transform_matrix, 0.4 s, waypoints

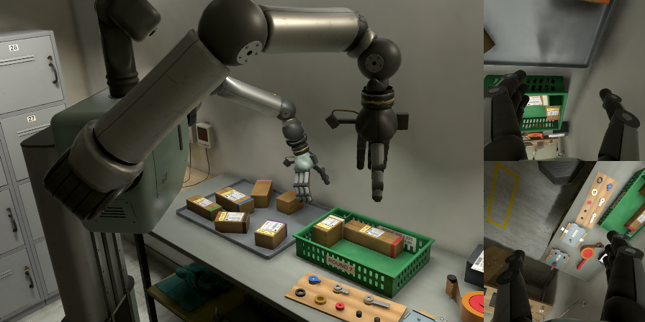R 560 -1 477, 0 0 -100, 0 100 0, 126, tips 0 -75 145, 23 74 147, 0 74 147, -23 74 147. L 418 647 136, 33 -9 -94, 54 83 11, 117, tips 0 68 145, 23 -67 147, 0 -67 146, -23 -68 147. Base. Camera 480 -877 869, -19 91 -37, 98 18 -7
right matrix: -1.000 0.000 -0.002 0.560 0.000 1.000 -0.001 -0.001 0.002 -0.001 -1.000 0.477; gripper: 0.126; thumb: 0.000 -0.075 0.145; index: 0.023 0.074 0.147; middle: 0.000 0.074 0.147; ring: -0.023 0.074 0.147
left matrix: -0.771 0.544 0.331 0.418 0.549 0.831 -0.088 0.647 -0.323 0.114 -0.939 0.136; gripper: 0.117; thumb: 0.000 0.068 0.145; index: 0.023 -0.067 0.147; middle: 0.000 -0.067 0.146; ring: -0.023 -0.068 0.147
base: 0.000 0.000 0.000

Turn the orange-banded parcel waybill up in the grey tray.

right matrix: -1.000 0.000 -0.001 0.560 0.000 1.000 -0.001 0.000 0.001 -0.001 -1.000 0.477
left matrix: -0.714 0.564 0.414 0.305 0.488 0.826 -0.283 0.744 -0.502 0.000 -0.865 0.103; gripper: 0.119; thumb: 0.000 0.069 0.145; index: 0.023 -0.067 0.146; ring: -0.023 -0.067 0.147
